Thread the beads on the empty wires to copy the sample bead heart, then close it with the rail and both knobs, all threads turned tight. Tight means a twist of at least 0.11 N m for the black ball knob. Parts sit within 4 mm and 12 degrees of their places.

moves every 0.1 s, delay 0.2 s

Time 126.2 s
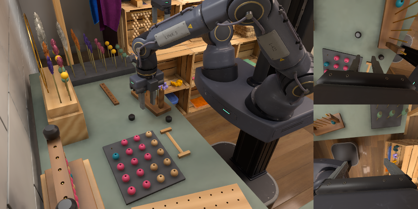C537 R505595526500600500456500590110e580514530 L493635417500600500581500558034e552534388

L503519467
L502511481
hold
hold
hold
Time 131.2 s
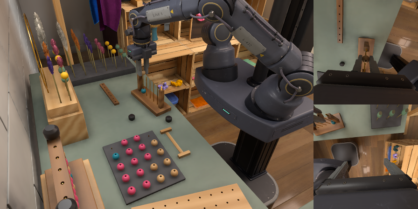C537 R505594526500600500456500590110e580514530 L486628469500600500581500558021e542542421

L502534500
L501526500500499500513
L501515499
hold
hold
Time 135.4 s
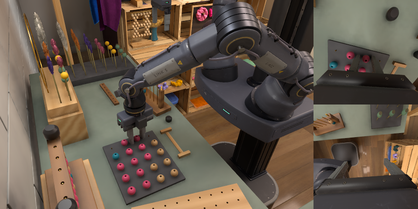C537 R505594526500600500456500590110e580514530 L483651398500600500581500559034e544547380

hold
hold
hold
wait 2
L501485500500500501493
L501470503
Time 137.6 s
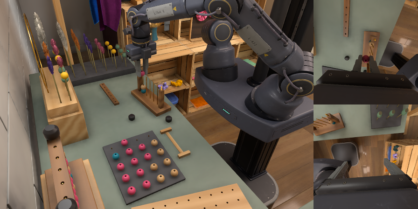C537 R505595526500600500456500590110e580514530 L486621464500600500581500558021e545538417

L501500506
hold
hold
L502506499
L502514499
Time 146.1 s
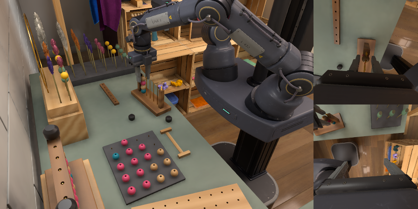C537 R505594526500600500456500590110e580514530 L486632469500600500581500558034e541544421

L511467474
L513477460
L512487449
L511496444
L511504443
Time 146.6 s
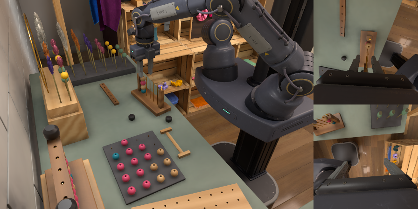C537 R505595526500600500456500590110e580514530 L490621456499600500581500559034e549533408

L511508443
L511513445
L511517446
L511521447
L511522446
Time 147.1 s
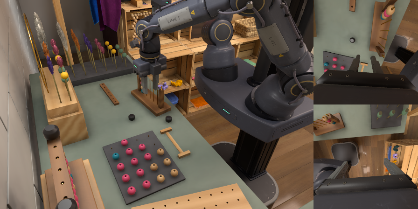C537 R505594526500600500456500590110e580514530 L496625427500600500581500558034e556529391

L511522447
L511522447
L511522449
L510521449
L509518455
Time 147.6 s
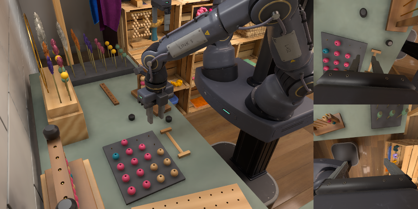C537 R505594526500600500456500590110e580514530 L501636400500600500581500558034e560531377

L507513467
L505508481
hold
hold
hold
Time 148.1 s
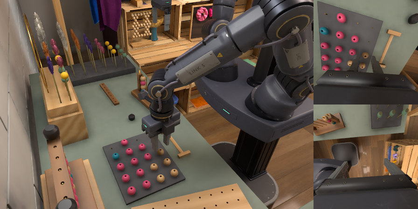C537 R505594526500600500456500590110e580514530 L504644383500600500581500558034e562534370

hold
L500507500
L500514500
L501518500
L501516500
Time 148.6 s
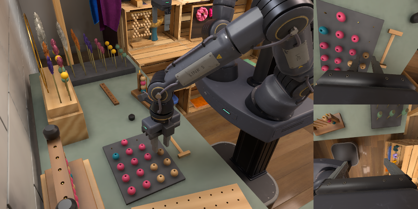C537 R505594526500600500456500590110e580514530 L504647383500600500581500558034e560535370

L501510500
Le499504497
L501499500
L501499500500499500485
hold
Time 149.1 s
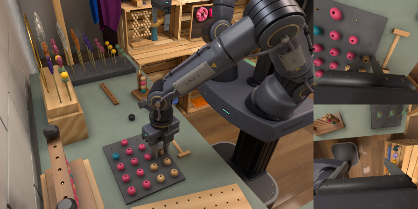C537 R505594526500600500456500590110e580514530 L504651383500600500581500559034e558538369

hold
hold
hold
hold
L501485500500500500493
L501470503
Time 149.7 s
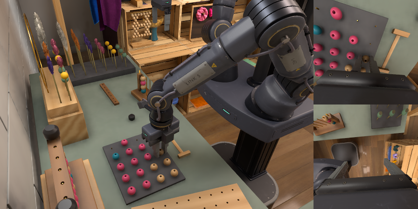C537 R505594526500600500456500590110e580514530 L504651383500600500581500559022e558538370

L498462517
L496465532
L493472544
L492478549
L492483551
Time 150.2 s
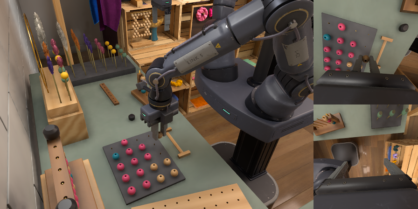C537 R505594526500600500456500590110e580514530 L502635394500600500581500559021e562530376

L492483551
L493483552
L493482552
L492483552
L492484551
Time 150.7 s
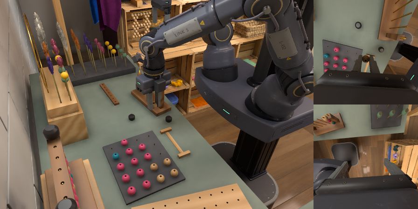C537 R505594526500600500456500590110e580514530 L497627421500600500581500559021e557529389

L492487553
L492490554
L492494554
L492497554
L494499545
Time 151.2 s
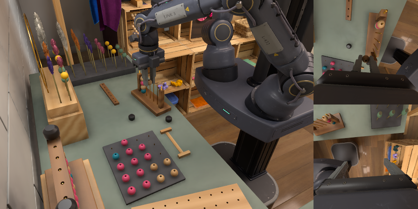C537 R505594526500600500456500590110e580514530 L492621449500600499581500559021e550532406

L496500534
L498499518
hold
hold
hold
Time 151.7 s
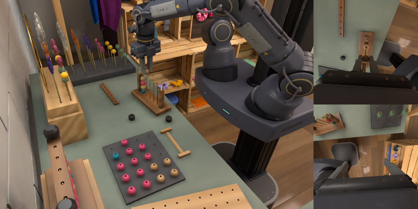C537 R505594526500600500456500590110e580514530 L490621464500600500581500559021e546536416

L501506499
L501514499
L502521499
L502526500
L502534500
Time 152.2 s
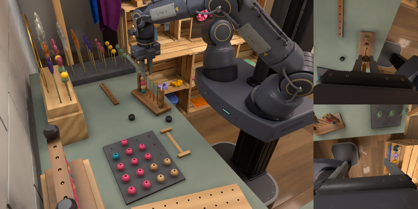C537 R505594526500600500456500590110e580514530 L490626463500600500581500559021e545537416

L501539500
L501538499
L501529499500501501513
L501517499
hold
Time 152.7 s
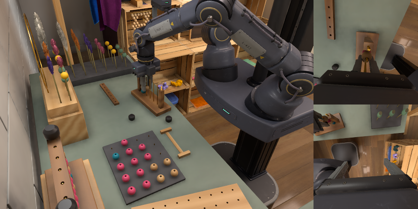C537 R505594526500600500456500590110e580514530 L490644464500600500581500559021e540545419

hold
hold
hold
L503484498
L504468496
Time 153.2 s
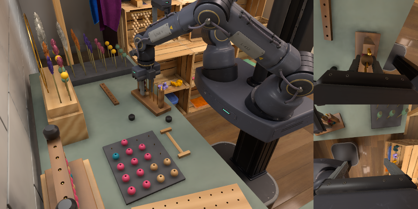C537 R505594526500600500456500590110e580514530 L490645463500600500581501558034e540545419

L505453494
L506449491e516478484
L501455479
L495468464
L490488453
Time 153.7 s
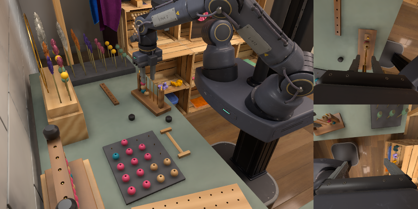C537 R505594526500600500456500590110e580514530 L491624459499600500581501558034e547535412

L487503449
L487514448
L487518449
L486521449
L486522450
